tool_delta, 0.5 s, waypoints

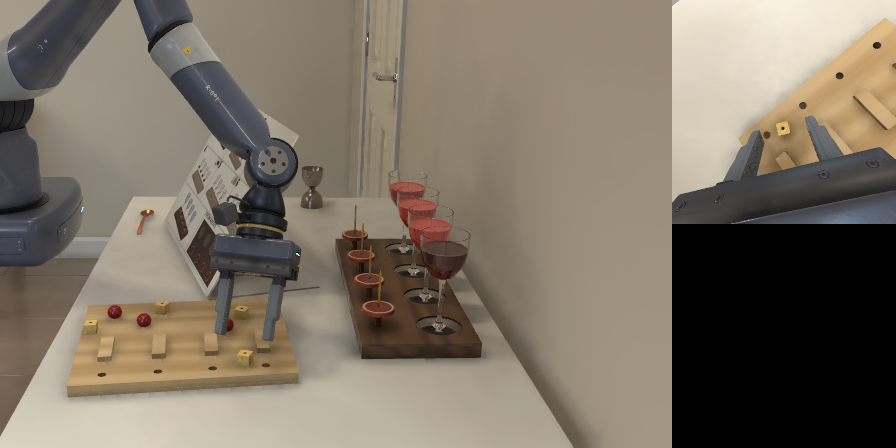R -107 467 982, -11 87 -49, -97 1 23, 55. Base. Camera 1348, 1 31 95, 100 -3 0

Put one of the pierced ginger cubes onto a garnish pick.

R501498508499500501478 B500500500
